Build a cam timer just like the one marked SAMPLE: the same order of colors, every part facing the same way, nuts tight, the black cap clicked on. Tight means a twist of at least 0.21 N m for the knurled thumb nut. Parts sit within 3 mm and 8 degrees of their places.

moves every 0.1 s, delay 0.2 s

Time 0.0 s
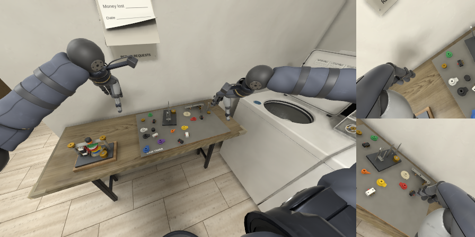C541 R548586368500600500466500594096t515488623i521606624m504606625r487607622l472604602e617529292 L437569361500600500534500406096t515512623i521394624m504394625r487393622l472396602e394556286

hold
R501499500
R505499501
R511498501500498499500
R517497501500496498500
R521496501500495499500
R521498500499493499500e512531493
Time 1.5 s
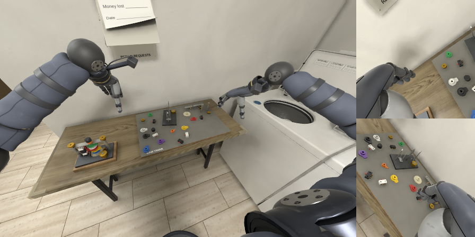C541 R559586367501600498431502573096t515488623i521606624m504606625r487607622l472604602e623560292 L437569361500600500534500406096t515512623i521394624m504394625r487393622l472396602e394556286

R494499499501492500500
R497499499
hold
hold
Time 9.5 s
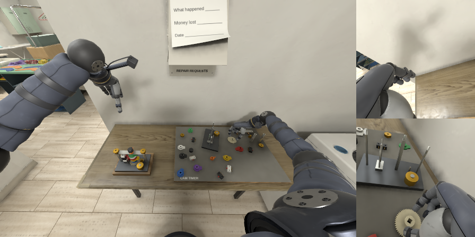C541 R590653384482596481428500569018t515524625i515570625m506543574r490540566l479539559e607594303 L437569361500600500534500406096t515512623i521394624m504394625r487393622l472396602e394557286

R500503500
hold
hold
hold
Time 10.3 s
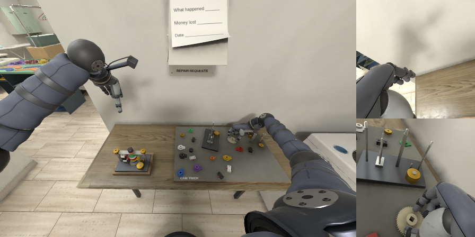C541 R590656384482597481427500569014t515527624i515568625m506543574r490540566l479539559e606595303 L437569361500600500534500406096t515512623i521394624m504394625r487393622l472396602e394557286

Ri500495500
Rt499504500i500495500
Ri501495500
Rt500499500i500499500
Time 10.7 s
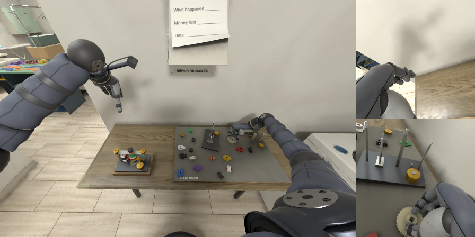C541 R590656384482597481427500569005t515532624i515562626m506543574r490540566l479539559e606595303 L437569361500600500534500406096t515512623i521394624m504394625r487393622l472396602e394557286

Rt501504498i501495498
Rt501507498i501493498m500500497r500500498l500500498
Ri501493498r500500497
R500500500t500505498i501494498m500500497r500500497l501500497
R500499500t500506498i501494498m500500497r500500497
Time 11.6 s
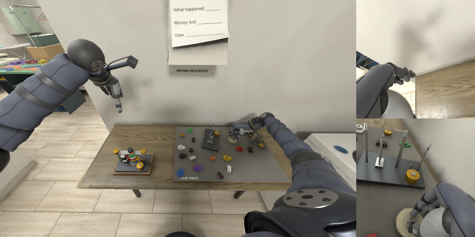C541 R590654384482597481428500569000t515536623i516557625m506544569r490540561l479540555e606595303 L437569361500600500534500406096t515512623i521394624m504394625r487393622l472396602e394557286

R477462501500518500500m500501498
R473460501500521500500
R471459501500522500500t500504499i500496499r500501499
R470459502500522501500t501506498i501495498m500500499r500501498l500501499
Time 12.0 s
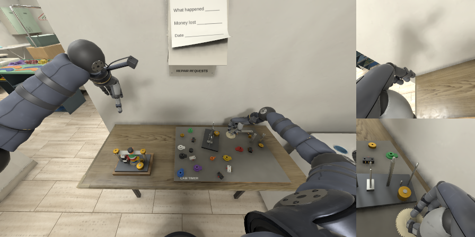C541 R582640385479597485444501583000t515536623i516557624m506544565r490541559l479541553e614588297 L437569361500600500534500406096t515512623i521394624m504394625r487393622l472396602e394557286

R469461502500523501500t501507498i501493497m500500498l500501498
R467467501500525501500t501509498i502492497r500501498
R464478502500527501500t501510497i502490497
R464490502500528501500t501511496i502490496m500500499
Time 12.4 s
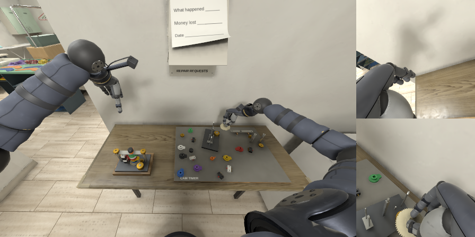C541 R569623386476597493476501597000t515536623i516556624m507545564r490542557l478542552e620576293 L437569361500600500534500406096t515512623i521394624m504394625r487393622l472396602e394557286

R472505503500522501500i501490496
R483517503500514500500
R492514501500507500500t501509497i501492497
Rt500504499i500496499
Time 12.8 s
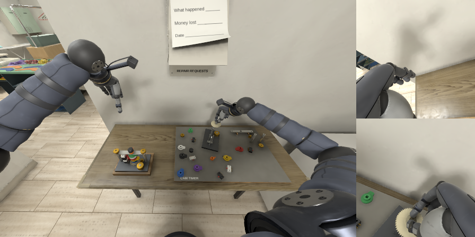C541 R555621388474597503511500599000t515536623i517556624m507545563r490542556l478542551e616582298 L437569361500600500534500406096t515512623i521394624m504394625r487393622l472396602e394557286

Rt501503499i500498499m500500501
R500500499500500500500r499500501l500499501
Rm500500502
R500499500t500503499r500500501
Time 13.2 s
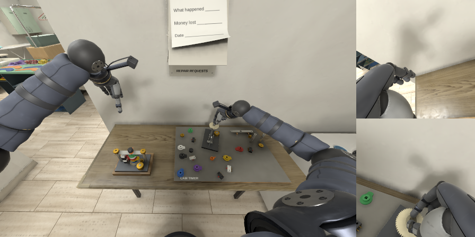C541 R554624388474597504515500599000t515536623i516557624m507545563r490542556l478542551e614585299 L437569361500600500534500406096t515512623i521394624m504394625r487393622l472396602e394557286

R500492500r500500501l501500501
R504486500
R523491498
R541501496
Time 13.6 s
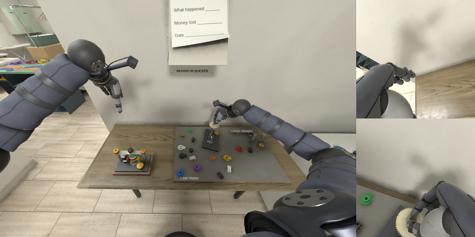C541 R554621388474597504515500599000t515536623i516557624m507545565r490542558l478541552e614585299 L437569361500600500534500406096t515512623i521394624m504394625r487393622l472396602e394557286

R545518496
R540533497
R535541498i500496499
R532544498t501505499i501495499m500500499r500500499l500500499
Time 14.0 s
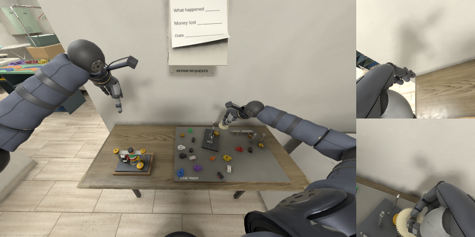C541 R570626387474597504515500599000t515536623i516557624m507545565r490542558l479541553e621573293 L437569361500600500534500406096t515512623i521394624m504394625r487393622l472396602e394557287

R531545498t501506498i501494498
R529543497t501508497i501492497m500500499r500501498
R522534498t501509497i501491497m500500499l500501499
R514525499t501511496i502490496
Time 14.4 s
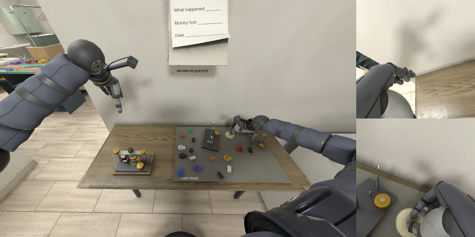C541 R585645386474597504515500599000t515537623i516557625m507545564r490542557l478541552e623571289 L437569361500600500534500406096t515512623i521394624m504394625r487393622l472396602e394557286

R506515500t501508497i502492497
R501509500t501507498i501493497
Rt500503499i500498499
Rr500500501l501499501
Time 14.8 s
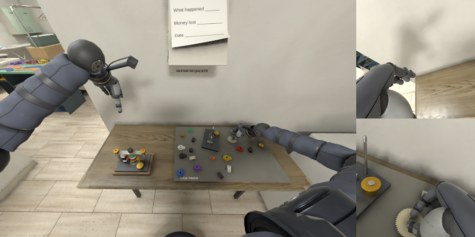C541 R590655385474596504515500599000t515536623i517556625m507545563r490543556l478542551e622577289 L437569361500600500534500406096t515512623i521394624m504394625r487393622l472396602e394557286

Rm500500501
Ri500497499r500499501
Rm500500501
Rt500499500i500501500m500500502r500499502l500500502
Rt500492501i499508501m500500504r500497504l500499503
Rt500488501i499512501m500497506r500499506l501498506
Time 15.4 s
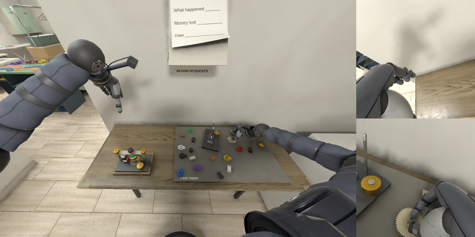C541 R590656385474597504515500599000t515536623i516557624m507545564r490542557l478541552e622578289 L437569361500600500534500406096t515512623i521394624m504394625r487393622l472396602e394557286

Rt500488501i499511501m499499507
Rr500500504l500499504
Rt500498500m500501503r500500502l500500502
Rr500500502
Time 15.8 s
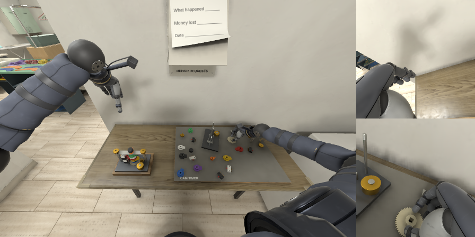C541 R590656385474597504515500599016t515525624i515569625m506543572r490541564l479539558e622578289 L437569361500600500534500406096t515512623i521394624m504394625r487393622l472396602e394557286

Rm500500501
R500497499
R500492499
R500486500
R499484500
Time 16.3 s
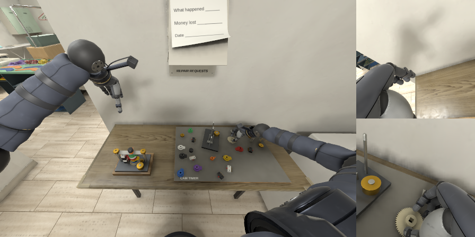C541 R590655385474597504515500599018t515524624i515570626m506543574r490540566l479539560e622578289 L437569361500600500534500406096t515512623i521394624m504394625r487393622l472396602e394557286

R499489500
R500496500
hold
hold
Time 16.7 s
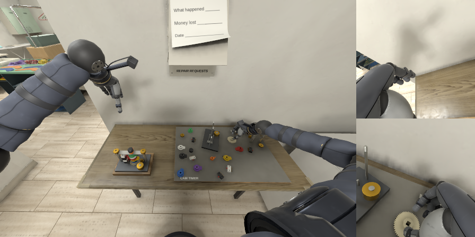C541 R590650385474597504515500599018t515524624i515570626m506543574r490540566l479539560e623573289 L437569361500600500534500406096t515512623i521394624m504394625r487393622l472396602e394557286

R500503499500498500500
R500507499500496500500
R501511500500496500500
R501513500
